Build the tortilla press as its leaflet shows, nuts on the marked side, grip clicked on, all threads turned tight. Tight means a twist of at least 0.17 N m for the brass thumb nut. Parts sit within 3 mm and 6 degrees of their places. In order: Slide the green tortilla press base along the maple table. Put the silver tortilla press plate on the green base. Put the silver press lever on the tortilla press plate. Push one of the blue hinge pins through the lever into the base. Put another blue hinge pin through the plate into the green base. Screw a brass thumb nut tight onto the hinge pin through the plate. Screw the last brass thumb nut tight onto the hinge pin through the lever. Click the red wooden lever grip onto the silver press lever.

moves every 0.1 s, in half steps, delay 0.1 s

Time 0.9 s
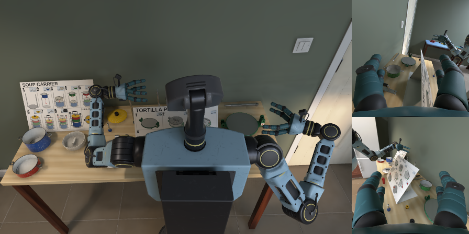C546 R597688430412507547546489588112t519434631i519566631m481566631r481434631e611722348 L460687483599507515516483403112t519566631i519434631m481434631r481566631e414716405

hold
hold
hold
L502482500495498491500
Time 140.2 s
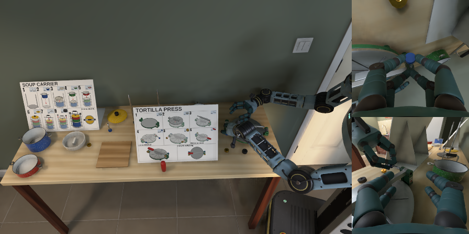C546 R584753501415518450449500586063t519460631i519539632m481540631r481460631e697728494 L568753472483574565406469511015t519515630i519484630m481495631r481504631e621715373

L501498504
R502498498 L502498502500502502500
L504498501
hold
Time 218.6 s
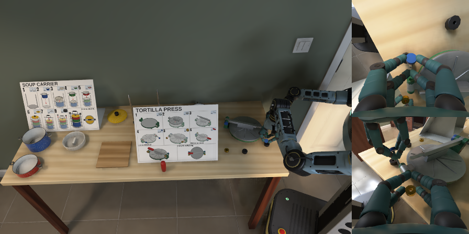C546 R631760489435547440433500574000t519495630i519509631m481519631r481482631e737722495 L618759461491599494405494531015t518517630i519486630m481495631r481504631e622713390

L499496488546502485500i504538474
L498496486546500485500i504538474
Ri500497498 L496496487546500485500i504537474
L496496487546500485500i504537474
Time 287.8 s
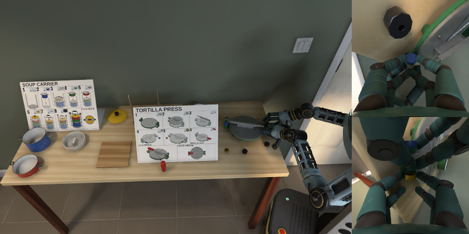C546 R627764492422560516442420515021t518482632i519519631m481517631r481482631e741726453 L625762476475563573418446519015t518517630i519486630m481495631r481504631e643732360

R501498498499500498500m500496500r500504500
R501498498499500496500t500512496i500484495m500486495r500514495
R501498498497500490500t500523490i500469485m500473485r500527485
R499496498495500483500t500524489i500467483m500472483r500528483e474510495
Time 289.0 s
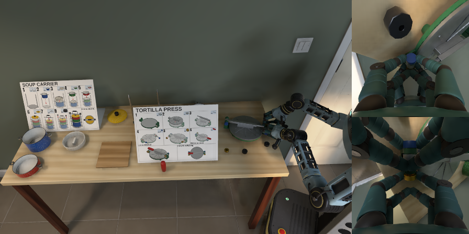C546 R626764492452587508415451521016t518484631i519516630m481505627r481495627e723732456 L625762476475563573418446519015t518517630i519486630m481495631r481504631e643732360

R502496499493500477500i500473486m500483489r500518489
Ri500473487m500483490r500517489
Rt500521490r500517490
Rm500484490
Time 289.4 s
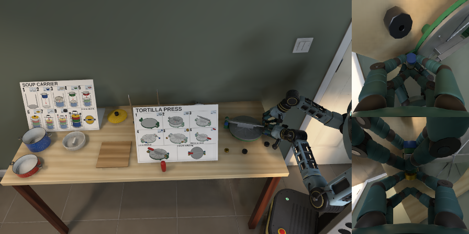C546 R627764492462593505410462522017t518484631i519517630m481505627r481495627e715734459 L625762476475563573418446519015t518517630i519486630m481495631r481504631e643732360

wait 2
Rt500511496i500485495m500491496r500509496
Rt500501500i500501500m500499500r500499500
R502498499t500498500i500502500m500502500r500498500
Rt500496500i500504500m500504500r500496500
Ri500503500
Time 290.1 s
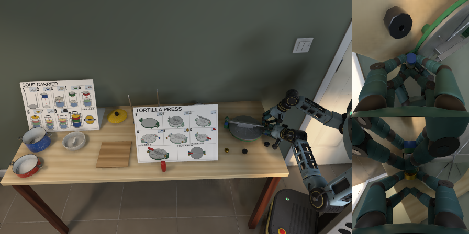C546 R627764492463593505410463522021t518482631i519519630m481507628r481492628e714734459 L625762476475563573418446519015t518517630i519486630m481495631r481504631e643732360

hold
Rm500503500r500497500
Ri500499500m500507502r500493502
R501500498501500504500m500508503r500492503
R501500498503500510500m500508503r500492503
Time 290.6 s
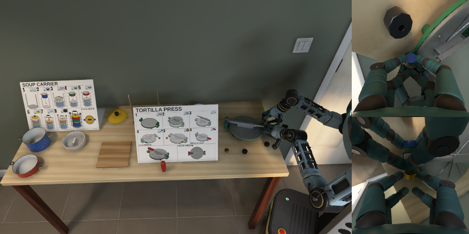C546 R627764492463593505410463522026t518479631i519521630m481513628r481487628e714734459 L625762476475563573418446519015t518517630i519486630m481495631r481504631e643732360

R501502498506500521500i500500501m500506502r500494502
R503502497509500533500
R505502496510500543500
R505502496512500549500
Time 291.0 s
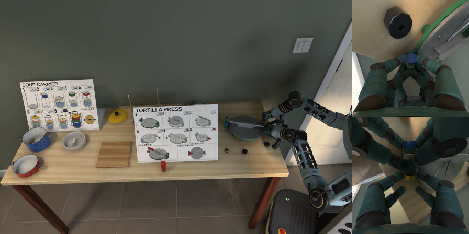C546 R627764492453588507414453521026t518479631i519521631m481519631r481481631e719733457 L625762476475563573418446519015t518517630i519486630m481495631r481504631e643732360

R506500498512500551500
R506500498512500551500m500501500
R506500498513500546500
R506502498511500540500
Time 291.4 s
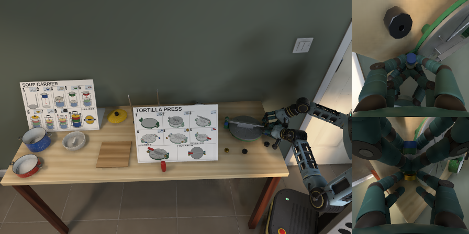C546 R627764492432572512430431517026t518479631i519521631m481520631r481480631e732730453 L625762476475563573418446519015t518517630i519486630m481495631r481504631e643732360

R506500498508502529500
hold
hold
R501500498501500504500
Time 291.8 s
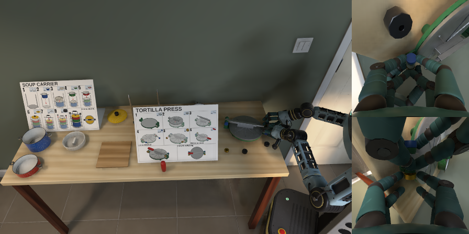C546 R627764492422561516441420515026t518479631i519521631m481521631r481480631e740727452 L625762476475563573418446519015t518517630i519486630m481495631r481504631e643732360

hold
hold
hold
Rt500505500i500494500m500496500r500505500
R501498498499500498500
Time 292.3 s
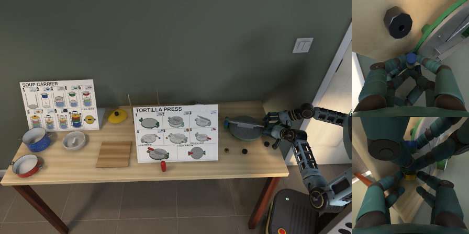C546 R627764492421560516442420514026t518479631i519521631m481520631r481480631e740726453 L625762476475563573418446519015t518517630i519486630m481495631r481504631e643732360

Rt500506500
R502498499499500496500t500500499i500500499m500496500r500505500
Rt500500499m500496500
R500498500499500496500m500496500
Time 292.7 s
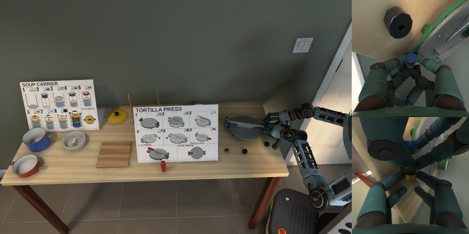C546 R627764492422561515441421515021t518482631i519519632m481516631r481486631e740726452 L625762476475563573418446519015t518517630i519486630m481495631r481504631e643732360

R499498498497500490500t500512496i500481493m500487494r500513494
R499496498496500485500t500522491i500467484m500474486r500527485
R499496498494500473500t500529485i500458474m500466476r500534475
R499496498492500463500t500527486i500461476m500474482r500526481
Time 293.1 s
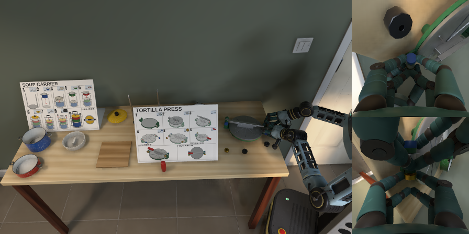C546 R627764492426565514437424516017t518484631i519517631m481506627r481495627e738727452 L625762476475563573418446519015t518517630i519486630m481495631r481504631e643732360

R499494498490500457500t501525487i500463478m500477484r500523483
R499492498489500453500t501523489i500465480m500479486r500522485
R502490499487500454500t500521490i500467482m500480488r500520487
R502490499487500454500i500469483m500481488r500519488
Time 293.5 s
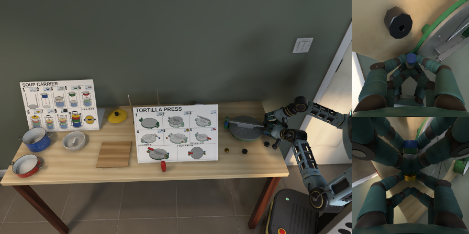C546 R626765492442581511421441519015t519485630i519515631m481506627r481496627e729731454 L625762476475564573418446519015t518517630i519486630m481495631r481504631e643732359

R502494499489500460500t500521490i500470484m500482489e420514525
R502496499492500465500i500472485m500483490r500517489
Rt500521490i500473487m500484491r500516490
R502498499i500474488m500485492r500515491
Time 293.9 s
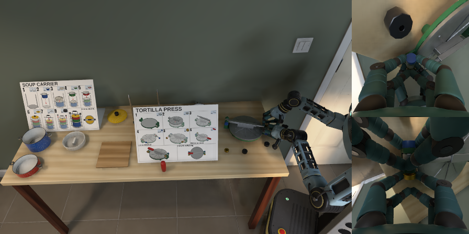C546 R627764492459591506412459522017t518483632i519516630m481506627r481496627e718733457 L625762476475563573418446519015t518517630i519486630m481495631r481504631e643732360

R502500499498500492500t500520491
hold
Ri500471486
hold
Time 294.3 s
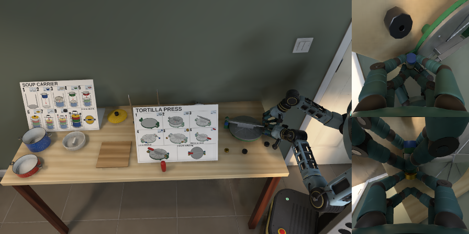C546 R627764491463593505410463523017t518484631i519517631m481506627r481496627e714734458 L625762476475563573418446519015t518517630i519486630m481495631r481504631e643732360

Rt500515494i500478491m500488494r500512494
Rt500505498i500492497m500496498r500504498
R500500500t500499500i500501500m500501500r500499500
Rt500497500i500503500m500503500r500497500
Rt500496500i500504500m500504500r500496500
hold
Ri500503500r500498500
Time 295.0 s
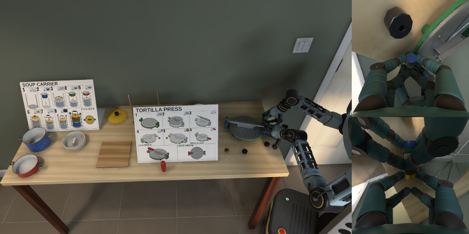C546 R627764492463593505410463523023t518480631i519519631m481509628r481493628e714734459 L625762476475563573418446519015t518517630i519486630m481495631r481504631e643732360

Rt500501500i500503500
Rt500501500i500503501
R501500498502500508500i500503501
R501500498504500515500
R503502497508500529500
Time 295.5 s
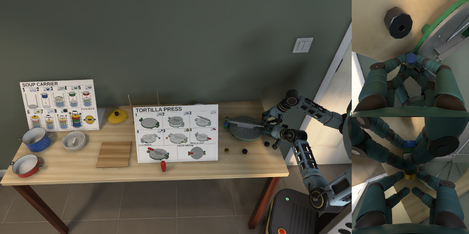C546 R627764492462592505410462522026t518480631i519522631m481511628r481491628e714734458 L625762476475563573418446519015t518517630i519486630m481495631r481504631e643732360

R504502499511500538500
R506502498511500547500i500498500m500502501r500497501
R506500498512500549500i500497500m500504501r500495501
R505500496512500551500m500505502r500493502
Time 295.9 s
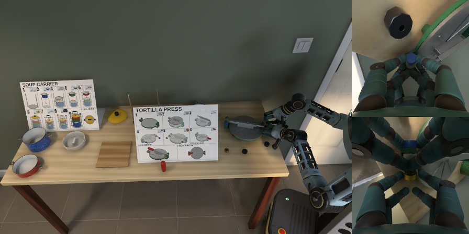C546 R627764492445583509420444520027t518480631i519523631m481512628r481490628e724732455 L625762476475563573418446519015t518517630i519486630m481495631r481504631e643732360

R505500496512500551500m500506502r500493502
R505502496511500545500m500506502r500494502
R506502498510500535500r500495502
R506500498507500523500m500503501
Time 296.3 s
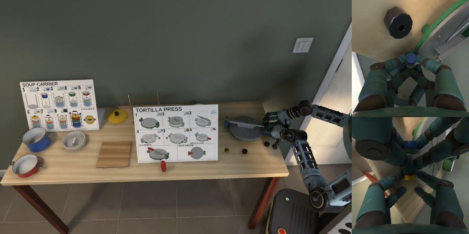C546 R627764491426566514436425516025t518480631i519521631m481518630r481483630e736728452 L625762476475563573418446519015t518517630i519486630m481495631r481504631e643732360

hold
hold
Rr500499500
hold
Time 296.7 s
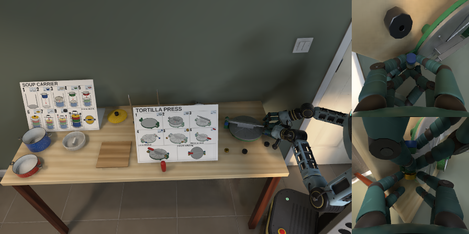C546 R627764491421560515442420514025t518480631i519521631m481520631r481480631e741726453 L625762476475563573418446519015t518517630i519486630m481495631r481504631e643732360

hold
Rt500505500i500494500m500496501r500505500
R500498500499500498500
Rt500505500m500496500r500505500
R500498500499500496500t500501500i500498499
Rt500512496i500483493m500485494r500515494
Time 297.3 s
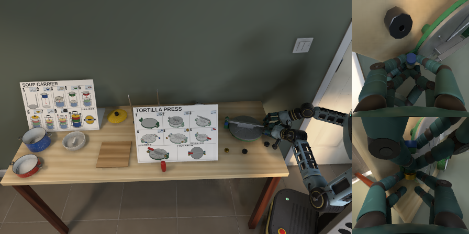C546 R627764491422560515441420514020t518482632i519518632m481516631r481484631e740726453 L625762476475563573418446519015t518517630i519486630m481495631r481504631e643732360

R499500498499500496500t500521490i500469484m500472485r500527485
R499498498498500492500t500525487i500464479m500468481r500531481
R499498498496500485500t500522489i500467482m500479487r500520487
R499496498494500473500t500520490i500469483m500482489r500518489e456516492
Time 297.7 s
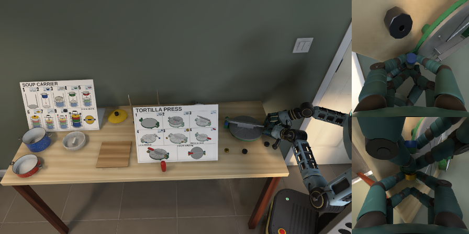C546 R627764491423563514439422515017t518484631i519517631m481505627r481495627e739727453 L625762476475563573418446519015t518517630i519486630m481495631r481504631e643732360

R498496499492500463500i500469484m500483490r500517490
R498496499489500455500t500520491i500470484
R498496501489500455500
R500492500490500459500
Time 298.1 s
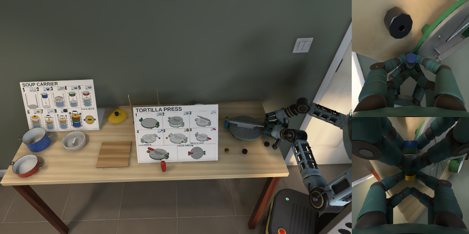C546 R627765492437577511425436518015t518485630i519516631m481505627r481495627e732730452 L625762476475564573418446519015t518517630i519486630m481495631r481504631e643732360

R502490499491500469500
R504492499494500479500
Rt500519491i500473487m500484491r500516491
R506496498498500494500i500474487r500515491
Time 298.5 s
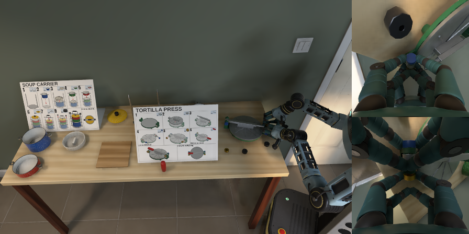C546 R626764492450586508416449521016t518483631i519515630m481505627r481495627e722732455 L625762476475564573418446519015t518517630i519486630m481495631r481504631e643732360

Ri500475488m500485492r500515492
Rr500514492
Rt501519491i500476489m500486492
Rt501514494i500481492m500489494r500511494 Lt500480491i500530483m500530479r500470479
Rt500505498i500493498m500496498r500504498 Lt500493497i500511495m500511494r500489494
Rt499499500i500501500m500501500r500499500 Lt500501500i500499500m500499500r500501500
Rt499497500i500503500m500503500r500497500 Lt500503500i500497500m500497500r500503500
Rt500495500i500504500m500505500r500495500 Lt500505500i500496500m500495500r500505500
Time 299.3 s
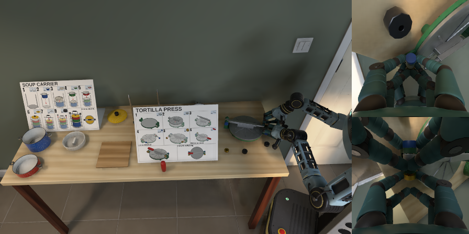C546 R627764492451587508416451521020t518482632i519517631m481507628r481493627e722733455 L625761476475563573418446519018t518518630i519484630m481493631r481506631e643732360

Rt500489499i500511499m500515502r500485502 Lt500510501i500492500m500485500r500516500
Rt501491499i500512499m500516503r500484503 Lt500508501i500492500
Rt501495500i500508500m500515503r500485503 Lt500502501i500496501m500488500
Ri500502500 Lt500497501r500506500
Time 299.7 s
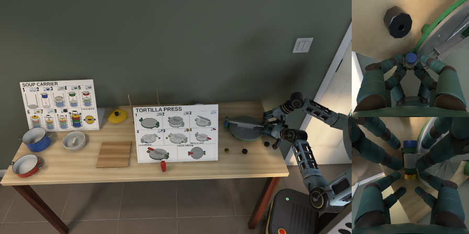C546 R627764492451587508415451521040t518472631i519527630m481520630r481480629e721733456 L625761476474563573418445519034t518527631i519477631m481481631r481519631e643732360

Rt500501500m500505501r500495501 Lt500496500
Rt500501500 Li500501500
hold
Rm500501500r500499500
R502492499 L503494497
R506484500m500501500 L506486492
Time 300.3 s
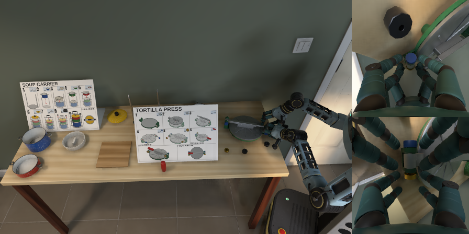C546 R627764492452587508415451521039t519473631i519528631m481526631r481474631e721733456 L625761476474563573418445519030t518523631i519477631m481477631r481523631e643732360

R511470501 L510472485
R512456499498502501500 L512460476
R504442484493508504500 L498450457498498501500
R491434461486514508500 L478444438496498501500
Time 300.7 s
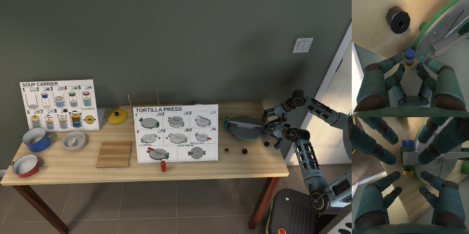C546 R628759492451587508416451521039t519473631i519528631m481527631r481473631e722733456 L626757474474563573418445519030t518523631i519477631m481477631r481523631e643732358

R469432428475522515500e476496467 L443442416494496502500
R449434400468530517500e475496472 L412440400493494504500
R432440376458536522500e478500488 L385436395491494505500e438460422
R422446364453538524500e477500492 L369432398489494505500e433452425
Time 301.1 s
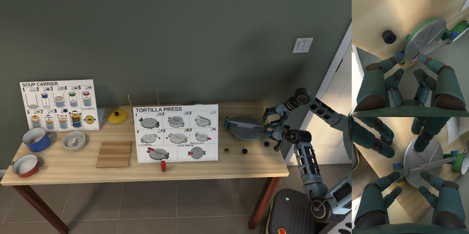C546 R623749481446584503423449538039t519473631i519528631m481527631r481473631e718732452 L617748461472565570418445518030t518523631i519477631m481477631r481523631e638729349

R413460360444542524500e474502503 L362424408489494505500
R406472365437542526500e468504513 L357416420489494505500
R392494381430544524500e457504518 L352408434489494505500
R377512404427542523500e445504526 L351402451489492505500
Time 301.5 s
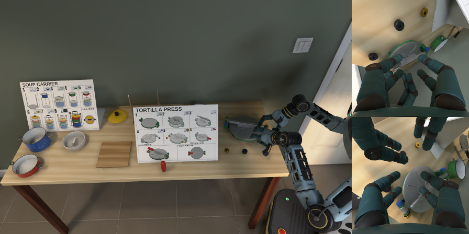C546 R609743459435576493442456568039t519473631i519528631m481527631r481473631e714732451 L596737446468568566419444519030t518523631i519477631m481477631r481523631e627722339

R362530437427540521500e430502539 L356396476489492505500
R354542469431534520500e417500551 L366392503487490506500
R358548499440528515500e411494552 L387398534487490506500
R372544518449522512500e412488558 L414410556487492506500
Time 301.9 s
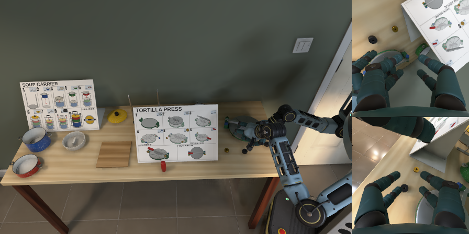C546 R586747448425564482462481591039t519473631i519528631m481527631r481473631e703733456 L573722442464572560420444519030t518523631i519477631m481477631r481523631e615713341

R403532525463516508500e430486547 L445432557489494505500
R434522523477512507500e450488535 L474454549493494504500
R465512516487508504500e472492518 L492474531
R484506509e484496509 L501486516499498502500
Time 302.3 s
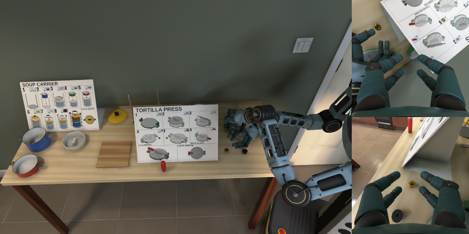C546 R571752451421557476470499596039t519473631i519528631m481527631r481473631e691731463 L563712450461574554420443520030t518523631i519477631m481477631r481523631e606706355

Re493498504
L501496504
R501500502
hold
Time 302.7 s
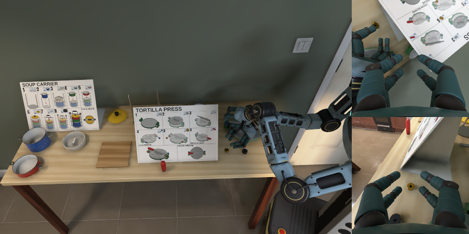C546 R569753452421556476472500596039t519473631i519528631m481527631r481473631e689731464 L563710452460574553420443520030t518523631i519477631m481477631r481523631e605705358

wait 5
R503498503
L504498501
hold
hold
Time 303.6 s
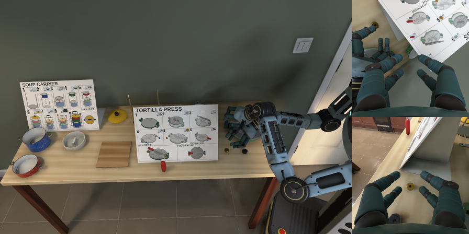C546 R569753452421556476472500596039t519473631i519528631m481527631r481473631e689731464 L563710452460574554420443520030t518523631i519477631m481477631r481523631e605705358

L502500501
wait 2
R500504500
R498508499
R491518496
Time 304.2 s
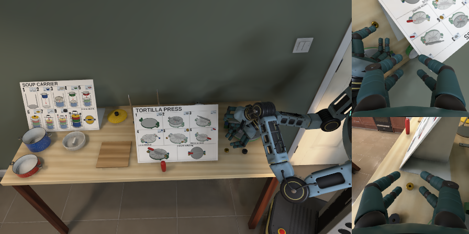C546 R569753452421556477472500596039t519473631i519528631m481527631r481473631e689731464 L563711452460574554420443520030t518523631i519477631m481477631r481523631e605705358

R486528494
R481538493
R479544491e477490513
R479546493e475490522
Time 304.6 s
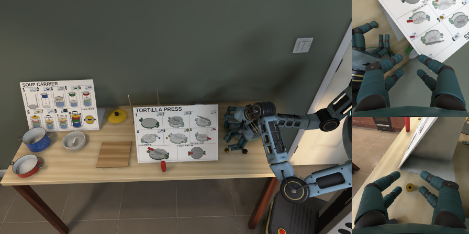C546 R566758451421556476472500596039t519473631i519528631m481527631r481473631e687730464 L563711452460574554420443520030t518523631i519477631m481477631r481523631e605705358

R482544495e477490521
R487532497
R491522498
hold
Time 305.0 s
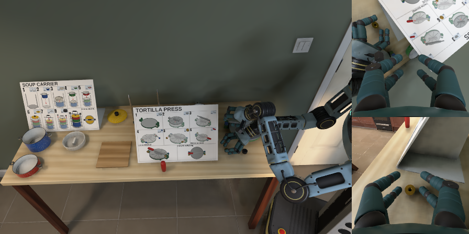C546 R563764450421556476472500596039t519473631i519528631m481527631r481473631e684729467 L563711452460574554420443520030t518523631i519477631m481477631r481523631e605705358

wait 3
R502502499
hold
hold
Rt500505500i500496500m500495500r500504500
hold
